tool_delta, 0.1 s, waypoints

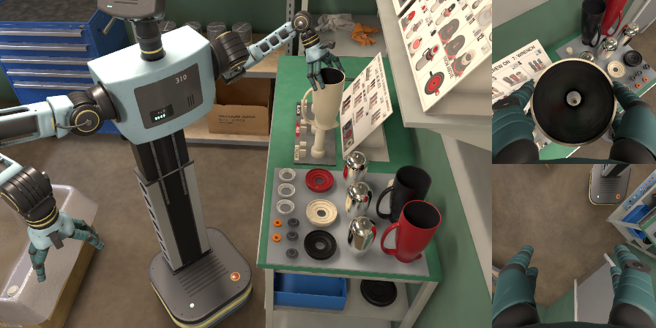R -425 788 494, 0 100 0, 81 0 58, 112, tips 19 -66 131, 19 66 131, -19 66 131, -19 -66 131. L 259 891 1264, 43 81 -39, -67 1 -74, 104, tips 19 59 131, 19 -61 131, -19 -60 131, -19 58 131. Base. Camera 1284, -3 72 69, 100 4 0

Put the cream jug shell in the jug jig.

R500500500 L492504497499499500486t500468502i500550499m500549499r500453498 B500500500
